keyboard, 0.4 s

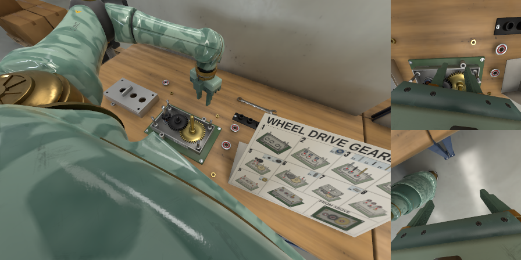R 446 409 -356, 1 100 -1, 77 -1 -64, 110. L 35 407 381, 0 100 1, 70 1 -71, 40. Base. Head 40 60. Camera 539, 0 87 50, 100 0 0

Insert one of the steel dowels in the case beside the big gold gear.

B 11 -11 -9.9
